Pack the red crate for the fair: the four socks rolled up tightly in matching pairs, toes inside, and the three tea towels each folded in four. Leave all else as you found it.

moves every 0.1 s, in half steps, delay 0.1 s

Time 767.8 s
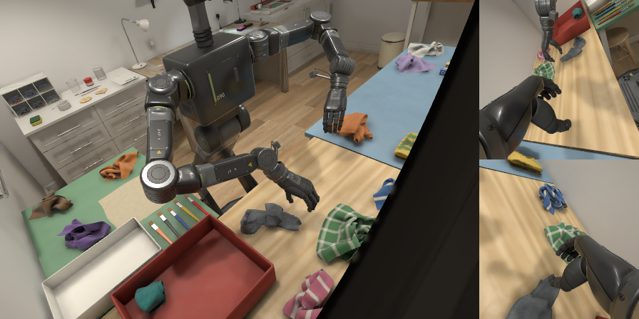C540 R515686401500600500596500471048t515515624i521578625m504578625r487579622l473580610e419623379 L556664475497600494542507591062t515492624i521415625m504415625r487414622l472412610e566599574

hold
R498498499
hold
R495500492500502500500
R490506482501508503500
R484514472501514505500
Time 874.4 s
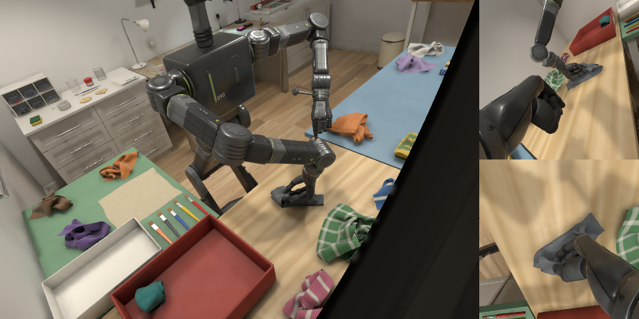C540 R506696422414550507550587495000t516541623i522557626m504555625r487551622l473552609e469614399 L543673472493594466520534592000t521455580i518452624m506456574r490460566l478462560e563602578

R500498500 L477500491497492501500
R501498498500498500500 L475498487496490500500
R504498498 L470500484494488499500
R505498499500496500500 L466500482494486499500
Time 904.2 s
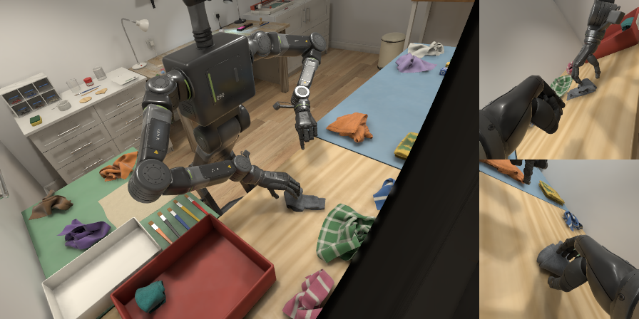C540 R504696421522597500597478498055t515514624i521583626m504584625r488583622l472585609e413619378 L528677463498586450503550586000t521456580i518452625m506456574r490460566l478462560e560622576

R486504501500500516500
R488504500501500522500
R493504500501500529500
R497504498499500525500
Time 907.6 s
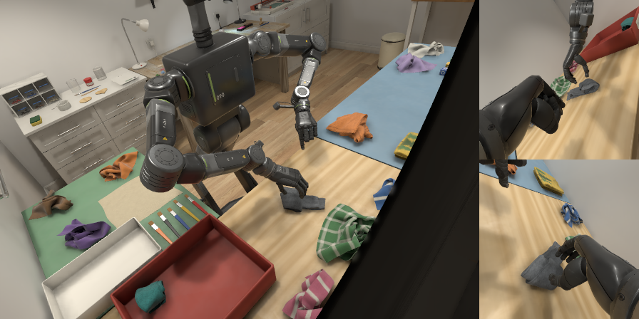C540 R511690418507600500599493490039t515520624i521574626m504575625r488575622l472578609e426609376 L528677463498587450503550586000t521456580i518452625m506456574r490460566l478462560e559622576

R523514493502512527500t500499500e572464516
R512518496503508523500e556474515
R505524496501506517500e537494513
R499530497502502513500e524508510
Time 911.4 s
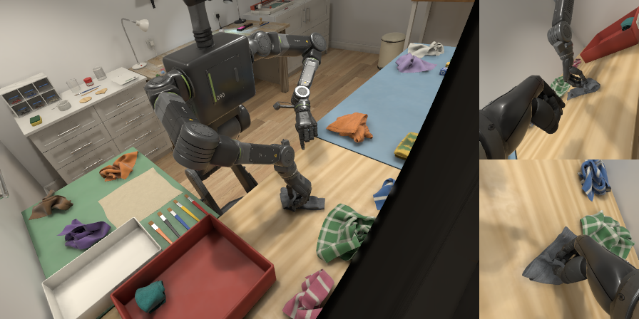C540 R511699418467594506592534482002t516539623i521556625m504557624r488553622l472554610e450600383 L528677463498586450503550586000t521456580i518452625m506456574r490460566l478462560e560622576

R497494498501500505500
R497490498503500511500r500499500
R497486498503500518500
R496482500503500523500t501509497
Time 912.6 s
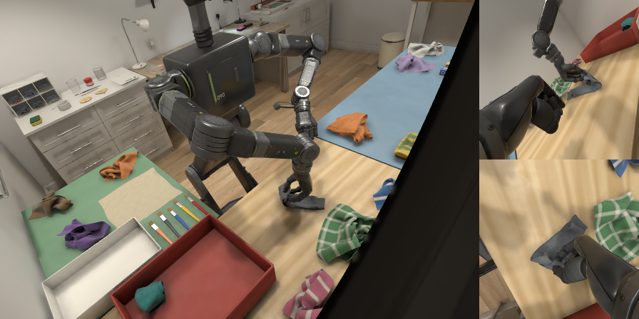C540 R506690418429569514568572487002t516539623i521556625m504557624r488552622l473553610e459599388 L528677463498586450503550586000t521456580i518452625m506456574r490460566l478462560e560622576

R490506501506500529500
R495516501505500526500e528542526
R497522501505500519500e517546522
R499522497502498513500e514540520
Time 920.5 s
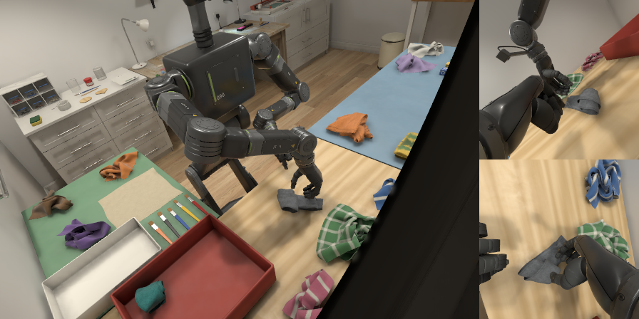C540 R517685417451587505587549493033t515523624i521571625m504571625r488572622l472574610e455599386 L509682444521582447470557576000t521456580i517452625m506456574r490460566l478462560e536665550

R489488514500486472500t500499500m500501500 L550496542502534501500
R486490515500484472500 L549496543502534501500
R485492514500484472500 L547494542500534500500
R483496513500484472500 L546496540500532500500
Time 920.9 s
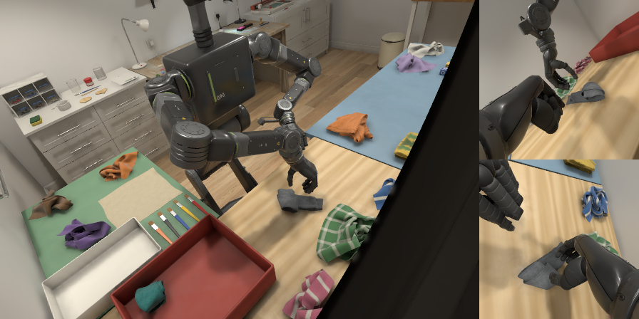C540 R515683420469595500595531503036t515522624i521572625m504572625r488573622l472575609e447598382 L519681453507583444490556582000t521456580i517452625m506456574r490460566l478462560e552645566

R480498514500486472500 L540498534502528501500
R478500513501488471500 L531498526502522501500
R475502511504492470500 L522498518500516500500
R466510503504496470500 L511500509500508500500
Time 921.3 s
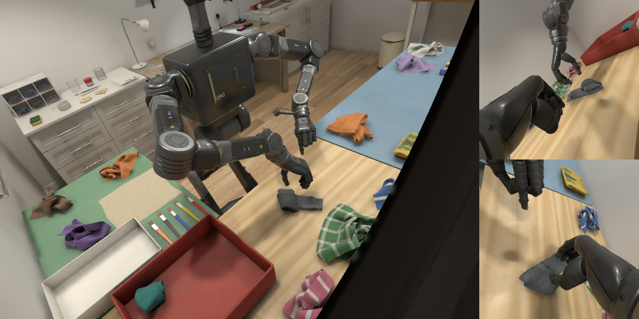C540 R513684423490600498599510513036t515522624i521572625m504573625r488573622l472575609e436601378 L527680460496583444505556583000t521456580i517452625m506456574r490460566l478462560e557629575

R457518498505498468500 L503498502
R453522493504500470500 L498498499
R452524490504500474500
R460522490503500479500e422534509
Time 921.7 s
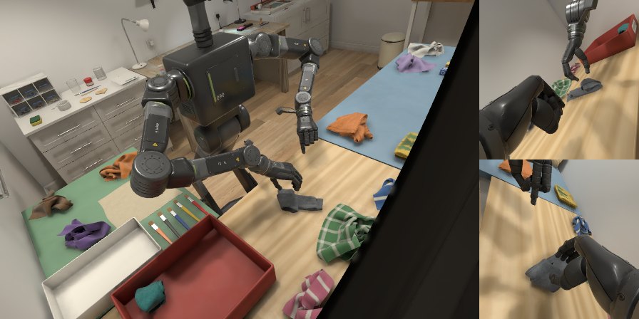C540 R505687422512599501598488514036t515522624i521572625m504573625r488573622l472575609e417613376 L528680461495583444507556583000t521456580i517452625m506456574r490460566l478462560e557627577

R472516492502500485500e444526511
R484510495e468516506
Re489506503
hold
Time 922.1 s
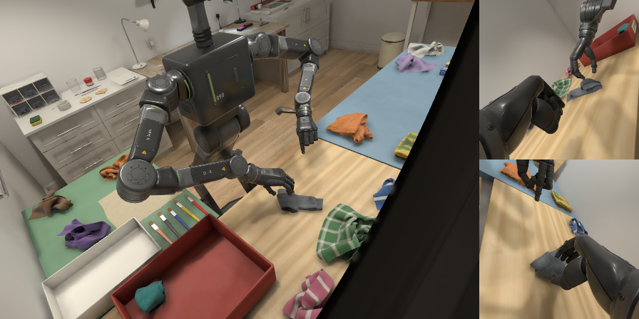C540 R500690421521598503597479514036t515522624i521572625m504573625r488573622l472575609e404619378 L528681461495583444507556583000t521456580i517452625m506456574r490460566l478462560e557627577

hold
hold
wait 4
R499506497501500498500
R498514499500500496500
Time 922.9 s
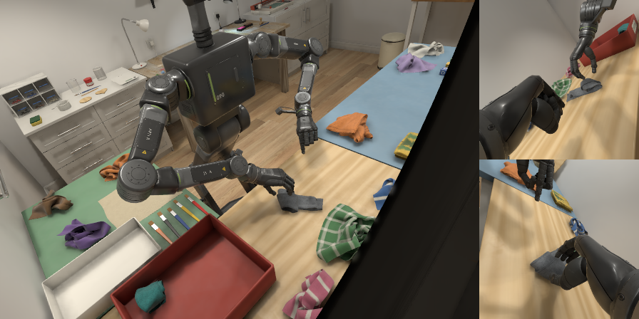C540 R500690421521598503597479514036t515522624i521572625m504573625r488573622l472575609e404619378 L528681461495583444507556583000t521456580i517452625m506456574r490460566l478462560e557627577

R497524498501500494500
R494528499501500494500
R494530499500500493500
R496530500500500493500
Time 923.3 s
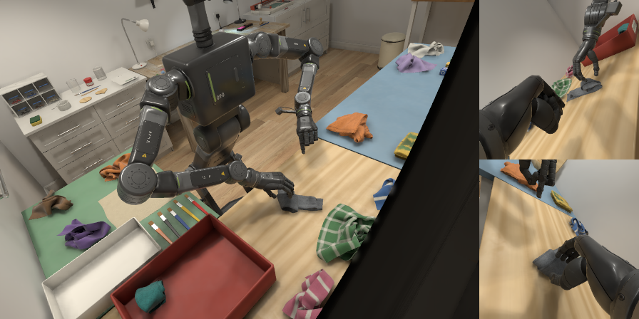C540 R499695421524597503596476514036t515522624i521572625m504573625r488573622l472575609e402623380 L528681461495583444507556583000t521456580i517452625m506456574r490460566l478462560e557627577

R497524498501500494500
R498516499501500494500t500502500i500498500m500497500r500498499l500498500
R500508500i500499500m500499500r500495499l500495500
R503502499500500496500t500507499i500497500m500498500r500495500
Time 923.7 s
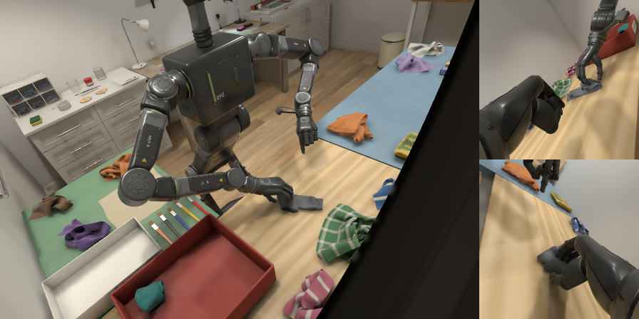C540 R499700421529596504595471514035t515522624i521572625m504572625r488573622l472575609e398629383 L528681461495583444507556583000t521456580i517452625m506456574r490460566l478462560e557627577

R503500499501500494500t500503500i500497500m500497500r500497500
R503500499501500494500i500499500m500499500r500497500l500497500
R503500499501500494500t500506499i500497499m500497499r500497500l500497500
R503500499501500494500t501512497i500494499m500496499r500496500l500497500
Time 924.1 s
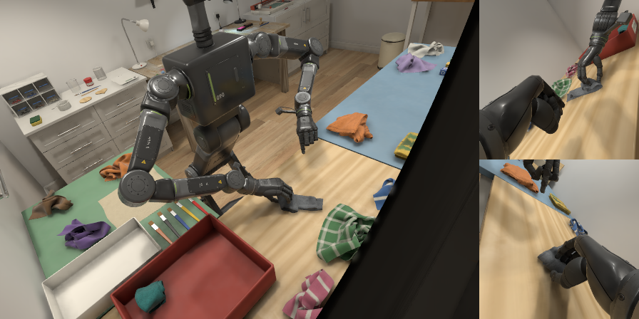C540 R500701421532595504594467514028t515526624i521569625m504569625r488568622l472570610e397631384 L528681461495583444507556583000t521456580i517452625m506456574r490460566l478462560e557627577

R503500499500502493500t501514497i500493499
R502498501501500491500i500494499m500496499l500498500
R502498501502500492500t500506498i500495499m500496499r500498500l500497500
R501498498501500494500t500504499i500496499r500497500l500496500
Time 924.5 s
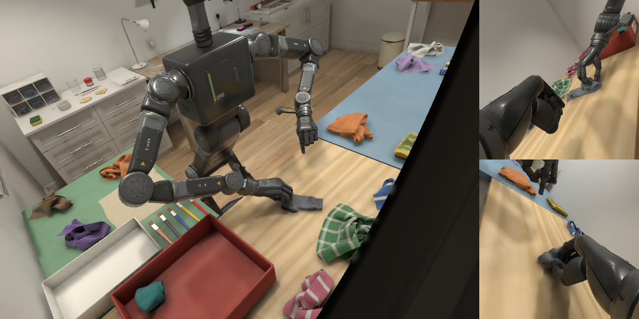C540 R500701421537593505592462513011t516538621i521563624m504565624r488564622l472567610e394635387 L528681461495583444507556583000t521456580i517452625m506456574r490460566l478462560e557627577

R503498499501500494500t500504499i500496499m500497500r500497500
R503498499501500491500
R503496499502500489500t501505499i500496499m500497500r500498500l500499500
R500498500502500489500l500498500
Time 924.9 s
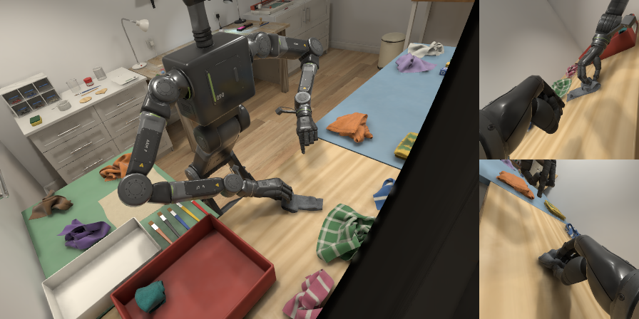C540 R501700421542590506590457513008t516539621i521562624m504563624r488561622l472563610e391638389 L528681461495583444507556583000t521456580i517452625m506456574r490460566l478462560e557627577

R500498500502500489500i499495499r500498500
R500500500501500491500t501506498m500497499r500498500
R501500498501500494500i499494499l500499500
hold
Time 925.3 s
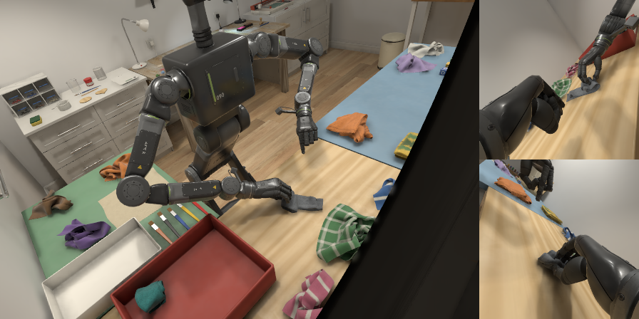C540 R501700421549587507586451512007t516540622i521561624m504562624r488559622l472561610e387642393 L528680461495583444507556583000t521456580i517452625m506456574r490460566l478462560e557627577

Rm501497499r500499500l500499500
R500498500t501507498
hold
Rr500499500l500499500
Ri500494498m500496499
hold
Ri500493498
R503498499499502502500r500499500
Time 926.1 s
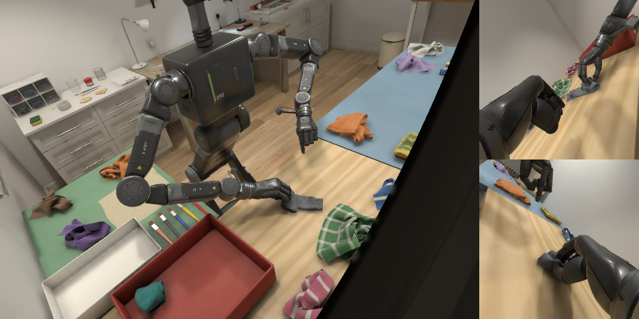C540 R501700421550586507586450512006t516540622i521561625m504560624r488557622l472559609e387643394 L528680461495583444507556583000t521456580i517452625m506456574r490460566l478462560e557627577

R505494499499502506500t501508497
R507490500499502513500l500499500
R508490498498504520500e548450452
R511488497498506522500e557448452
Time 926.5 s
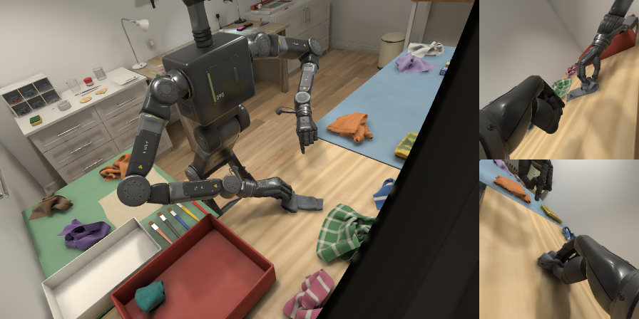C540 R502699421546589506588454512006t516540622i521561625m504560625r488557622l472559609e390640391 L528680461495583444507556583000t521456580i517452625m506456574r490460566l478462560e557627577

R513486498497506524500e560450459
R512488500498504527500e560452466
R513488498498504527500e564454471
R513490498498506527500
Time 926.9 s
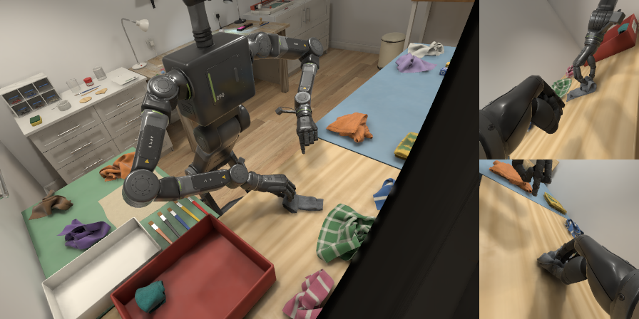C540 R504697421530595503595470508006t516539622i521560625m504560624r488556622l472558609e402629382 L528680461495583444507556583000t521456580i517452625m506456574r490460566l478462560e557627577

R514490499498506527500
R515490498498506527500 L500498500
R515490498498506527500r500499500
R515492498501506526500
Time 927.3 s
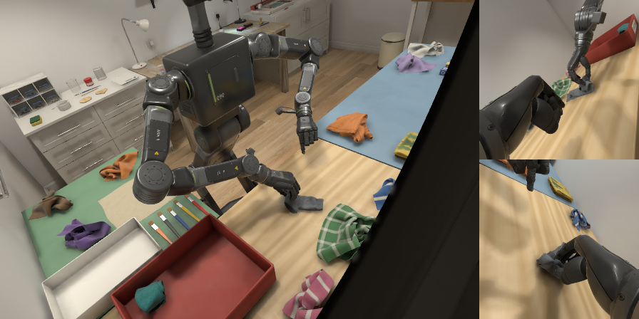C540 R506695421511599500599489505006t516539622i521560625m504560624r488556622l472558609e416621378 L528681461495583444507556583000t521456580i517452625m506456574r490460566l478462560e557627577

R515494498499506525500
R517494499499508525500
R517494499501508526500
R517494499501506526500
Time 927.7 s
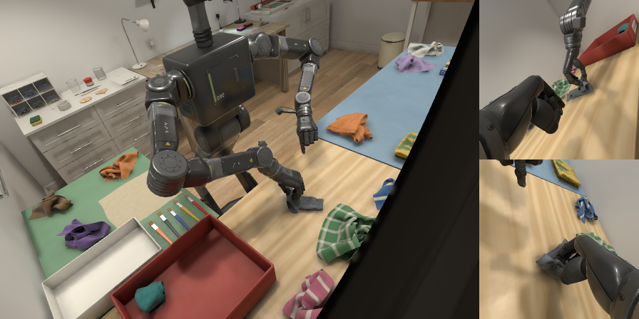C540 R509694420492600500600508500006t516539622i521560625m504560624r488556622l472558609e429614378 L528681461495583444507556583000t521456580i517452625m506456574r490460566l478462560e557627577

R516496496501506526500
R516496496501506526500
R518498497501508526500t501509497i500494498m500497499e555478517
R518498497502508524500
